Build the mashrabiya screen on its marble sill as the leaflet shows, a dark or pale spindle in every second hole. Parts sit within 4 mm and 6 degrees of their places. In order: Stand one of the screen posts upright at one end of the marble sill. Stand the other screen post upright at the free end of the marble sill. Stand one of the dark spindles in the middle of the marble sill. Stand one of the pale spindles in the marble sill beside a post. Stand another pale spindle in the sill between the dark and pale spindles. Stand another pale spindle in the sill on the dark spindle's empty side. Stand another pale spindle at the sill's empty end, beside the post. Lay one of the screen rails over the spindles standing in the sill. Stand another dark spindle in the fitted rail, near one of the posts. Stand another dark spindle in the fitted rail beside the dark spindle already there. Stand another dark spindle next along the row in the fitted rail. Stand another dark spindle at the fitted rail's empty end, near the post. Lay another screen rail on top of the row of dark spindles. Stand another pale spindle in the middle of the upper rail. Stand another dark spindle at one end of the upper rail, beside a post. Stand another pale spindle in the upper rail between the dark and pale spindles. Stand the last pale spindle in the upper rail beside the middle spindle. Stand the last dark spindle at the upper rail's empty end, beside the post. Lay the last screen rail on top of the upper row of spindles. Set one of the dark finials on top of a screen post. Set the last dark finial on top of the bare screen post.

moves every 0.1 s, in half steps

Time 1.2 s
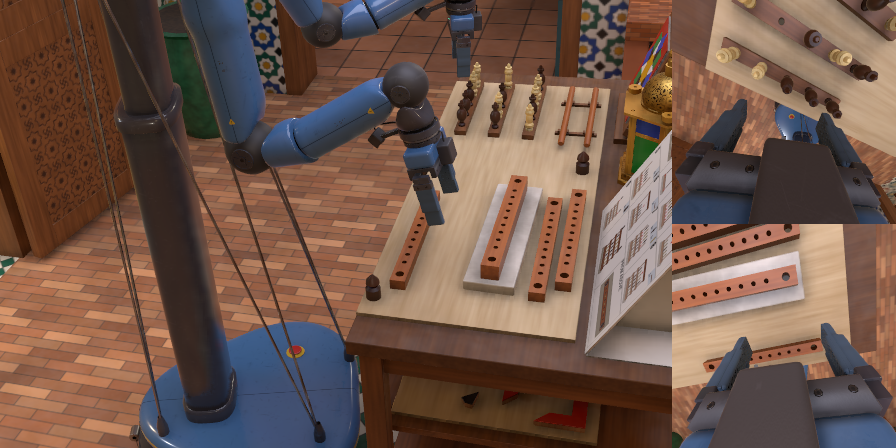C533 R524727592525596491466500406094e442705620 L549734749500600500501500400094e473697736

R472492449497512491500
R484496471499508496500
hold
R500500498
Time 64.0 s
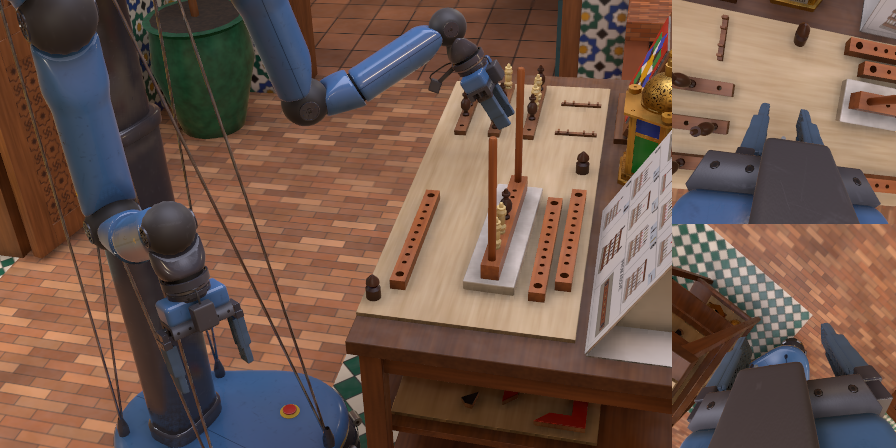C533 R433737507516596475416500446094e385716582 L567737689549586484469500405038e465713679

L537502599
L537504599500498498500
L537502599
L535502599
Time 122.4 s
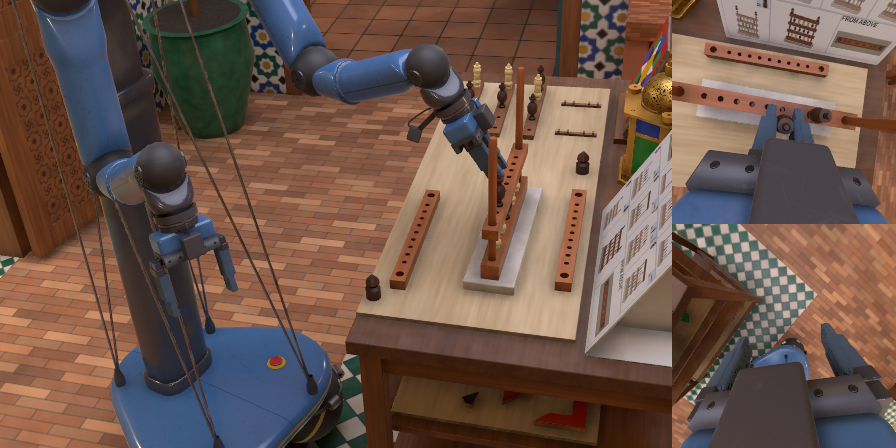C533 R424737551516596475416500446094e375716626 L552722608550585483469500405021e471696676

L523504498
hold
L500498502500500500500
hold
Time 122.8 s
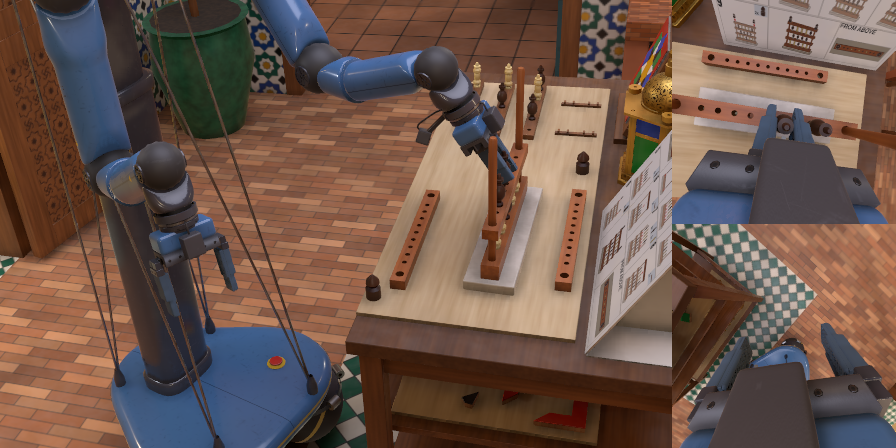C533 R424737551516596475416500446094e375716626 L555723608551584482468500405021e473695675

L500502500
L500508500
L500516500502500502500
L500518500
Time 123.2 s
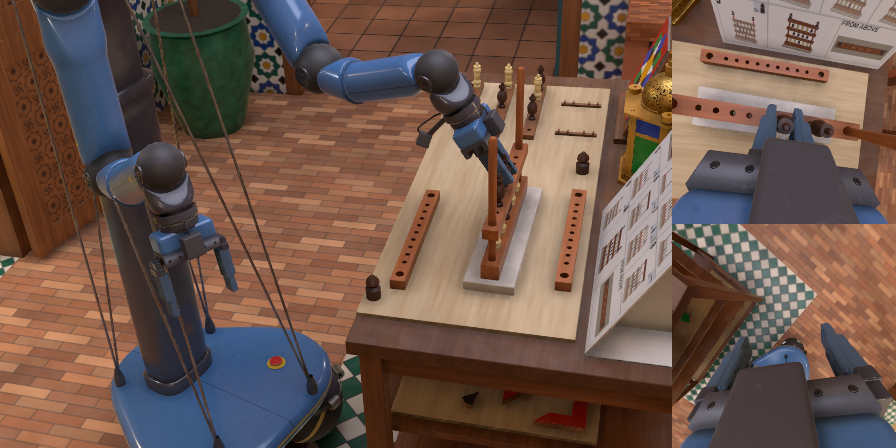C533 R424737551516596475416500446094e375716626 L555725608550585483468500405021e473694675

L500516500500500500500
L498510502
hold
hold
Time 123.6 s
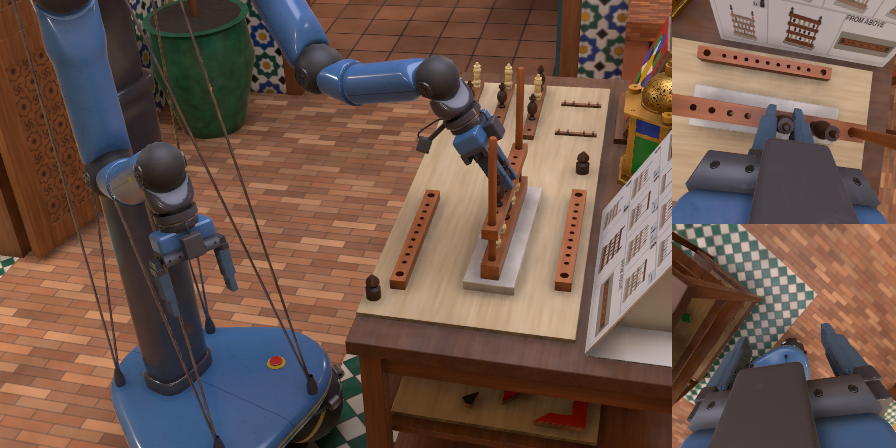C533 R424737551516596475416500446094e375716626 L555727608550585483468500405021e472695675

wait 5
L500498500500500500510
L500498500500500500509
hold
hold
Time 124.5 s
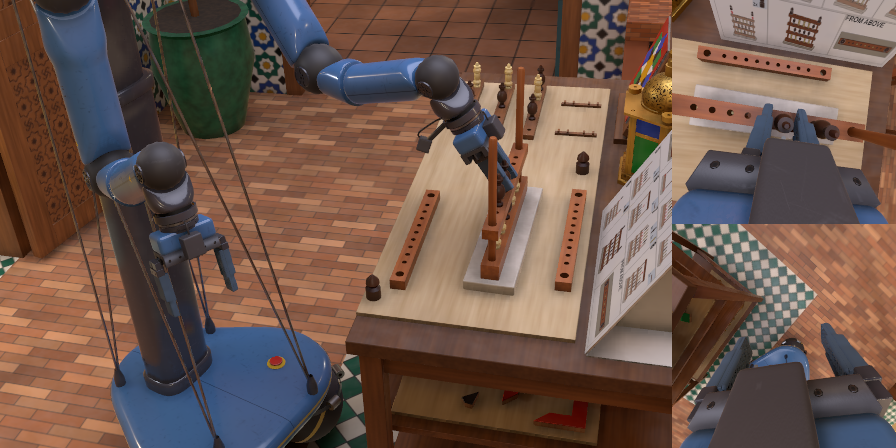C533 R424737551516596475416500446094e375716626 L555727608550585483468500405030e473695675

hold
hold
L491494503
L477486506
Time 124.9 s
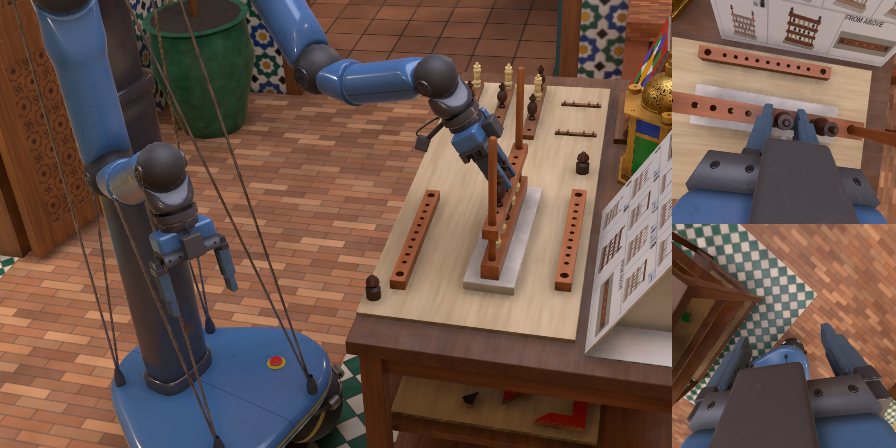C533 R424737551516596475416500446094e375716626 L554726608550585483468500405030e472695676

L457474517
L436462530
L442464549500500500509
L468480572
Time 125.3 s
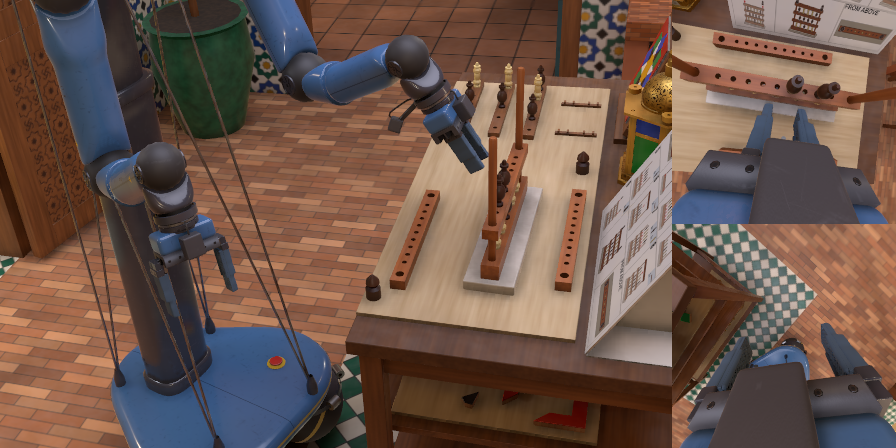C533 R424737551516596476416500446094e375716626 L542719617551584482468500405030e465701681

L502498591
L528514602
L538522603500498500500
L540522604
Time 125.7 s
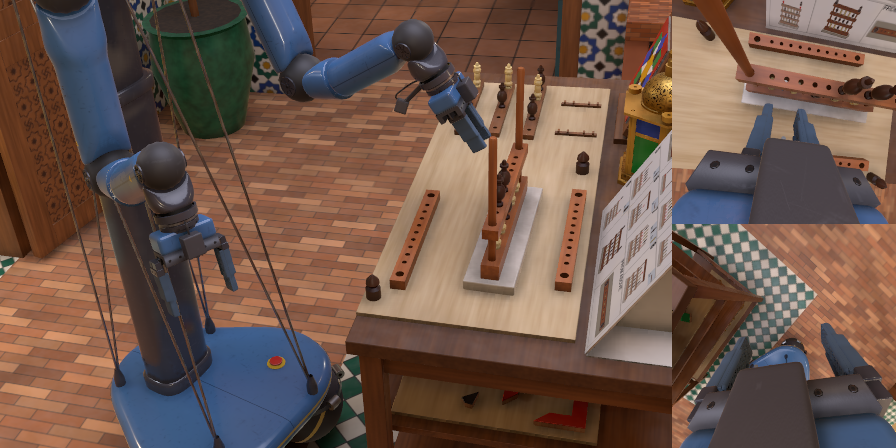C533 R424737551516596475416500446094e375716626 L548722639551584483468500405033e463707693

L538518603502498500500
L538518603
L539520601
L539520601500498500500
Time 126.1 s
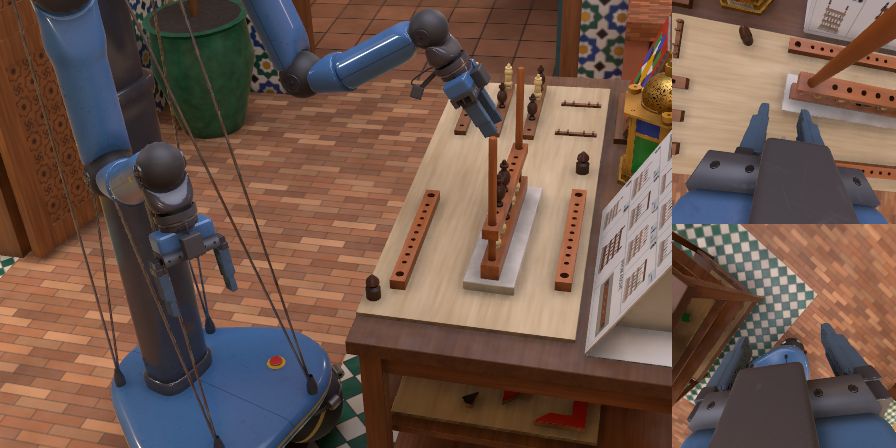C533 R424737551516596476416500446094e375716626 L556726661551585483469500405039e462710703

L540518604
L540520604
L539520601
L539520601502498500500
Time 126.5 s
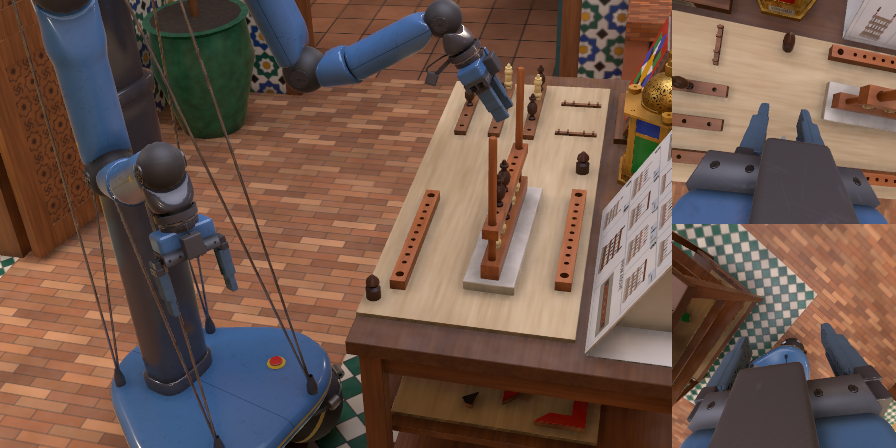C533 R424737551516596475416500446094e375716626 L565731684550585483469500405039e463710710

L538518603
L540518604
L539520601500498500500
L538520603
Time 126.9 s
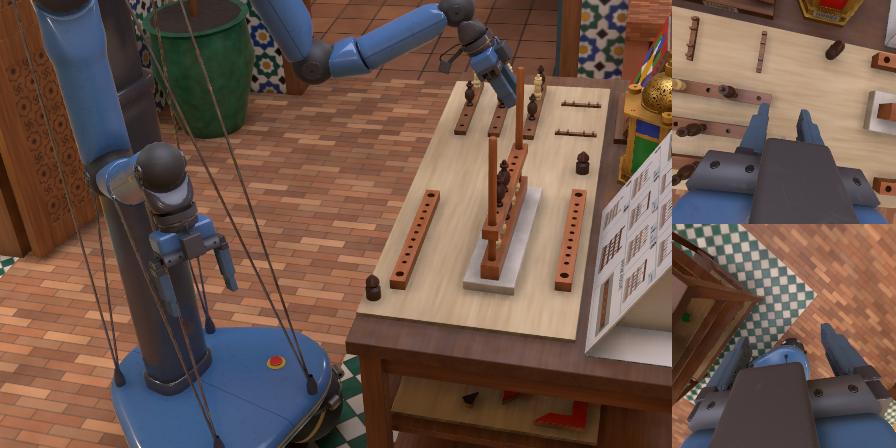C533 R424737551516596475416500446094e375716626 L574735707550585484470500405039e467709717

L539522601
L537528597
L528532577
L517532545
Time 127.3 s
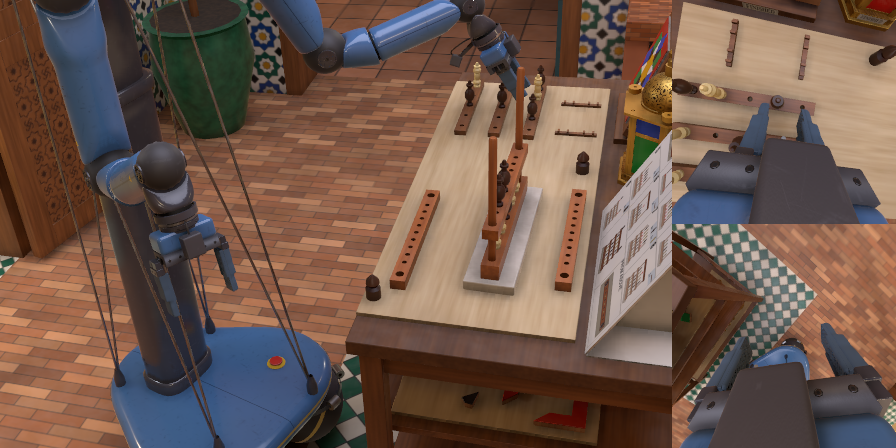C533 R424737551516596475416500446094e375716626 L581742726550585484470500404039e473706723

L507524519
hold
hold
hold
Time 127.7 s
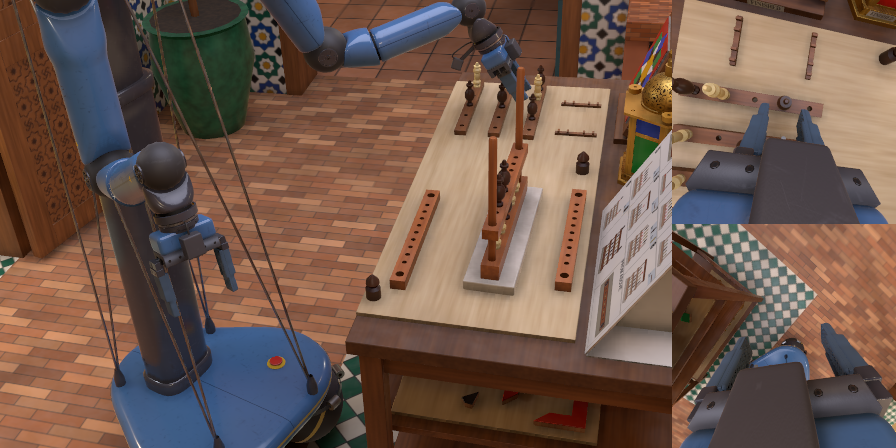C533 R424737551516596475416500446094e375716626 L582744727551585484471500404039e474706724

L500500500
L504506499
L509516497
L515528494500498500500
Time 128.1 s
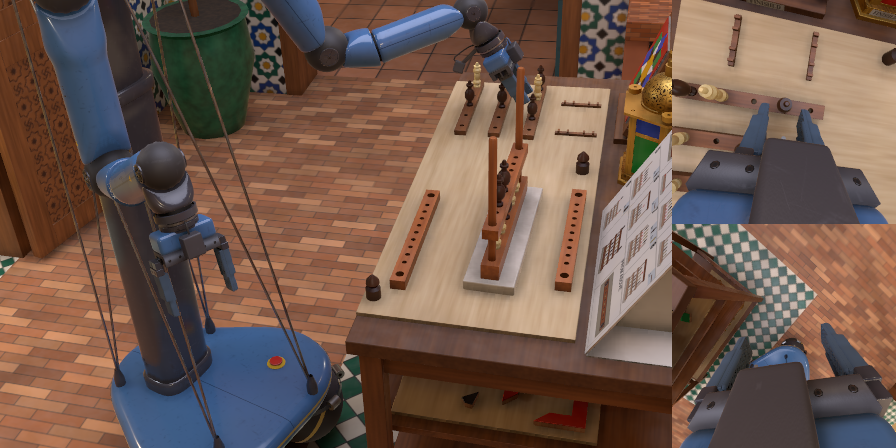C533 R424737551516596475416500446094e375716626 L583746727551585485471500404039e474706724

L522538491
L524540492
L519532493
L513518496
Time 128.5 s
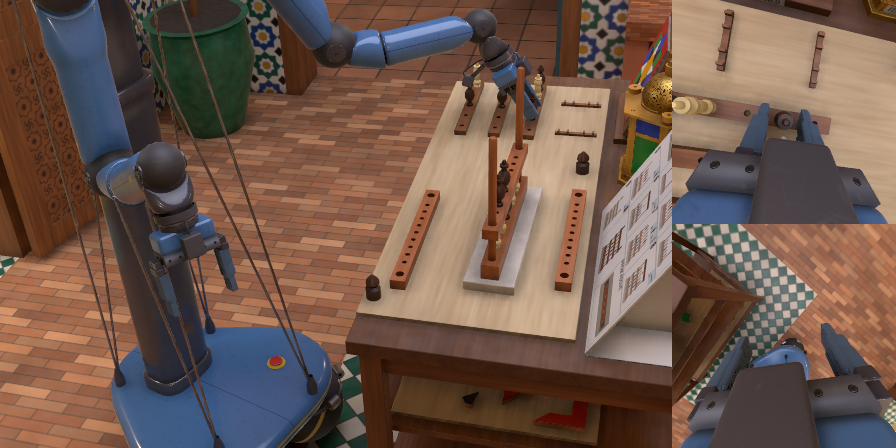C533 R424737551516596475416500446094e375716626 L588754725550585485471500404039e478704724

L504508499
L500500500
hold
L500498500500500500461
hold
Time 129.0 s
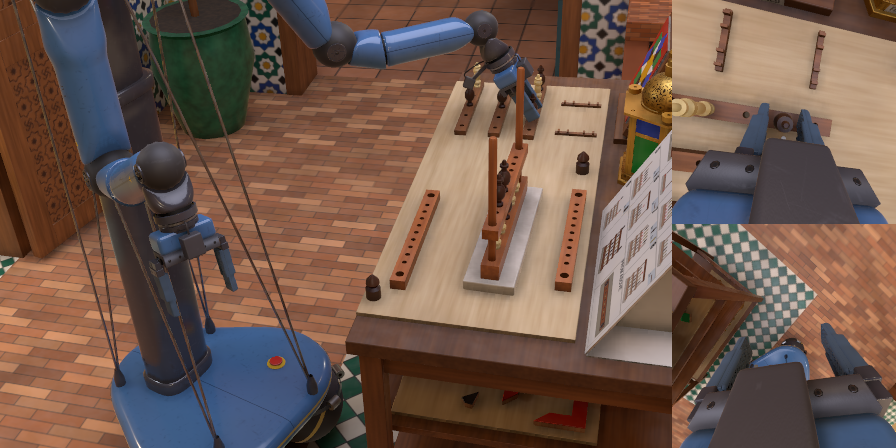C533 R424737551516596475416500446094e375716626 L588755725551585485471500404039e479703724

hold
hold
hold
hold
hold
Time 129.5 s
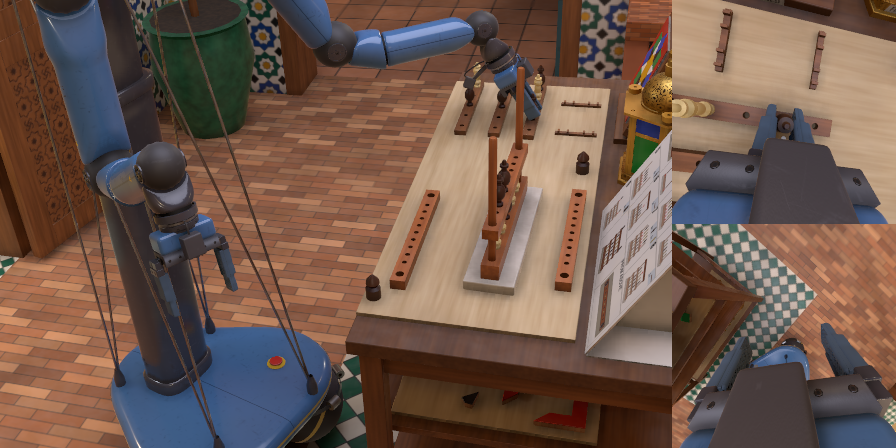C533 R424737551516596475416500446094e375716626 L588755725551585485471500404022e479703724

hold
L500484502
L498464500
L494440489
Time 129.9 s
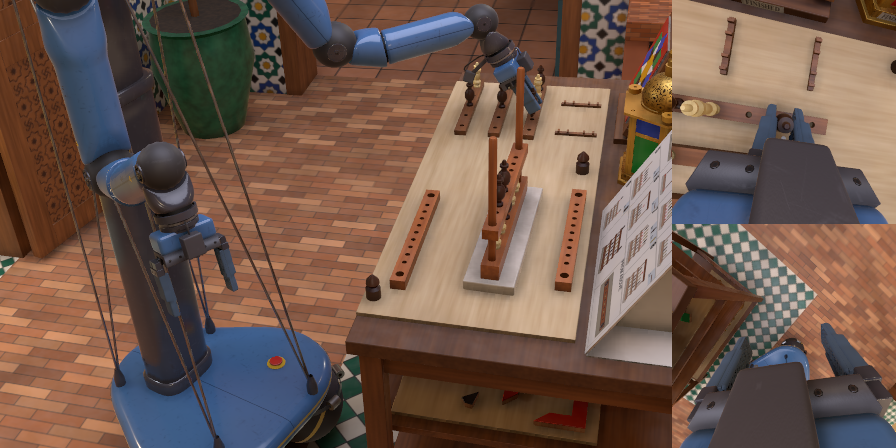C533 R424737551516596475416500446094e375716626 L588749725551585485472500404022e479703724

L486426472
L474434445
L464454421500502500500
L458470408
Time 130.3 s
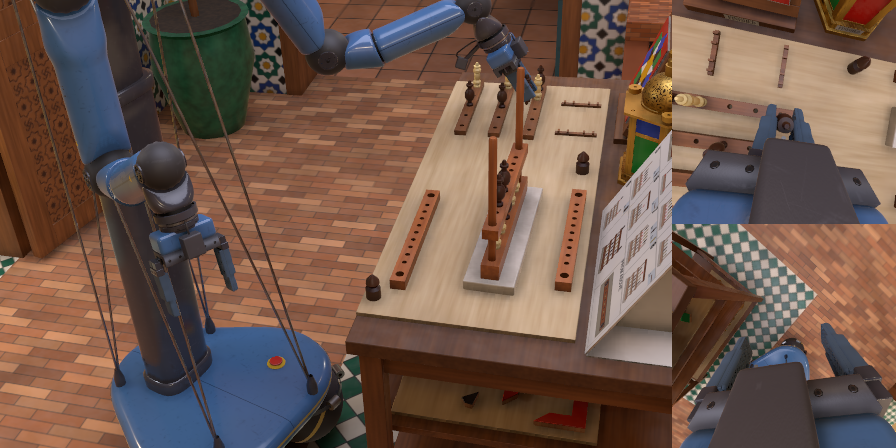C533 R424737551516596475416500446094e375716626 L582736711551585485471500404022e475705720

L456478406
L458480406
L458480406
L456480406500502502500
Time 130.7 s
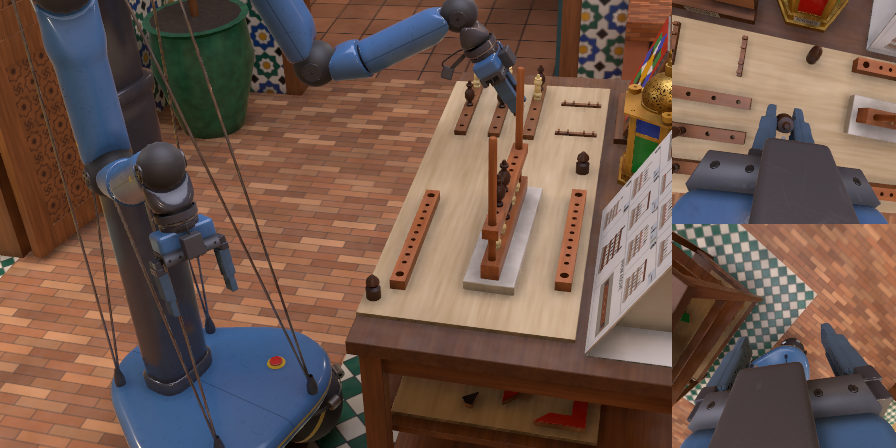C533 R424737551516596475416500446094e375716626 L572732690551585485471500404022e469708713

L456480406
L458480406
L456480406498502500500
L456480406
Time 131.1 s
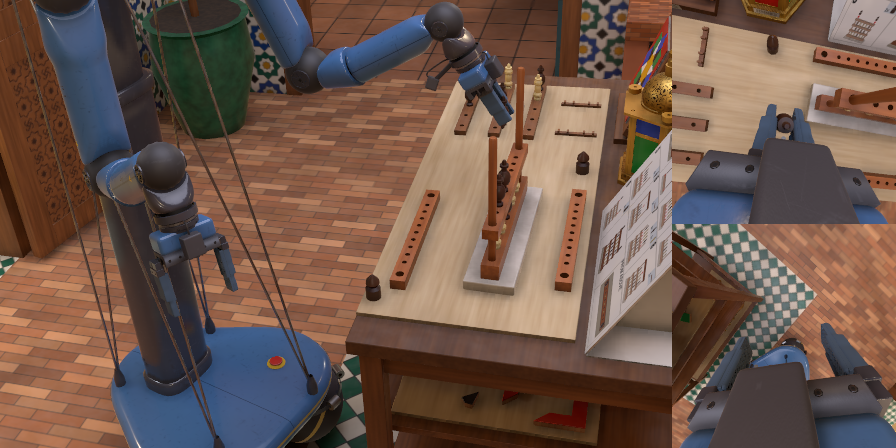C533 R424737551516596475416500446094e375716626 L562728669550585484470500405022e465709706

L456480406500502500500
L458478406
L458478406
L458478406
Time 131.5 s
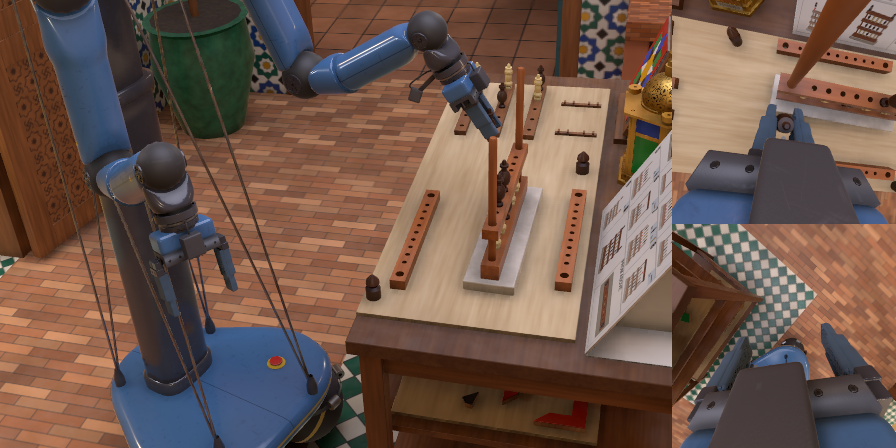C533 R424737551516596475416500446094e375716626 L553723648550585484469500405022e464708699

L460480407
L473484405
L489490403500502502500
L524502415
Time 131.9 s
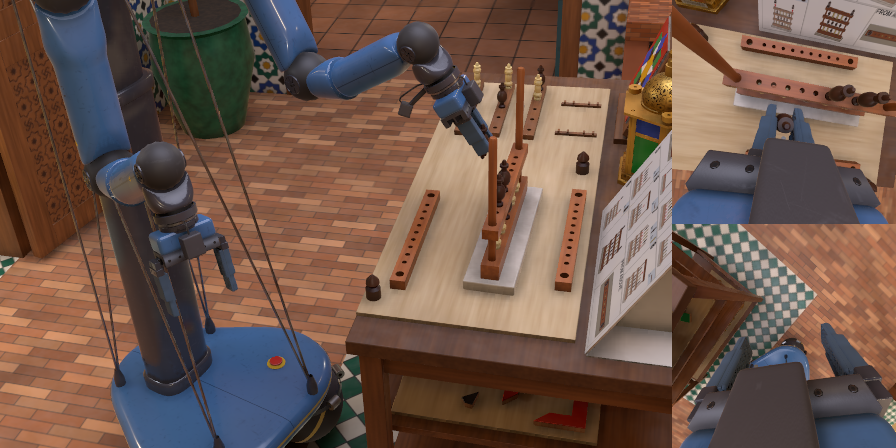C533 R424737551516596475416500446094e375716626 L549720627550585484469500405022e466704688

L551512433498502500500
L551512459
L539510482
L521504495
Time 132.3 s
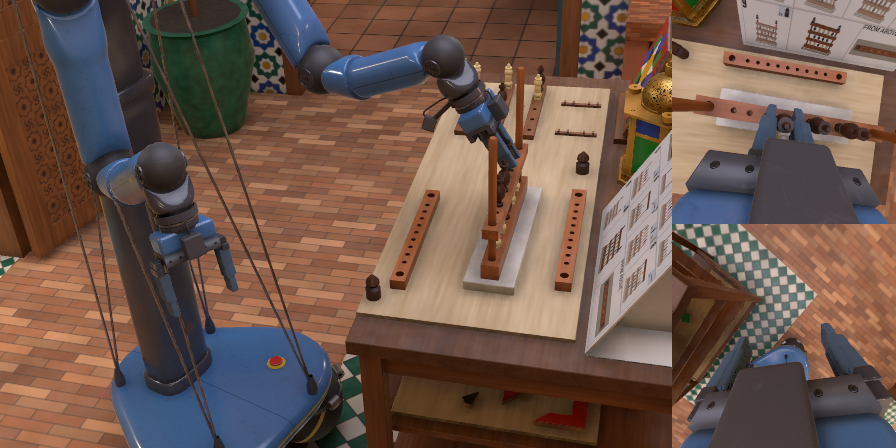C533 R424737551516596475416500446094e375716626 L559723619550585483468500405022e473698681

hold
hold
hold
L500508500
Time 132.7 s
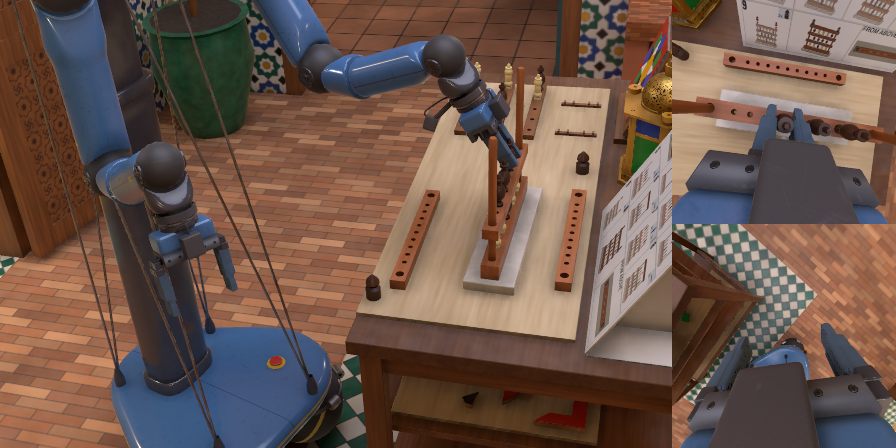C533 R424737551516596475416500446094e375716626 L559723619550585483468500405022e474697681

L500516500
L500518500
L500516500
L500510502
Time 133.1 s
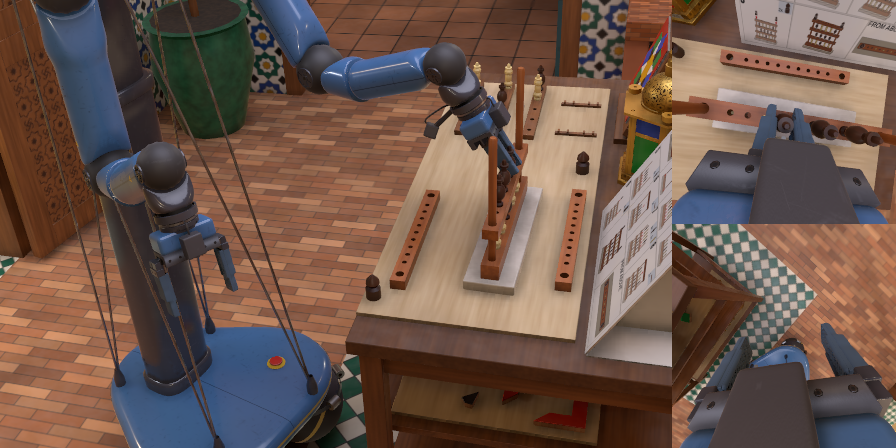C533 R424737551516596475416500446094e375716626 L559727619550585483468500405022e473698681

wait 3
L500500500500500500510
L500500500500500500509
hold
hold
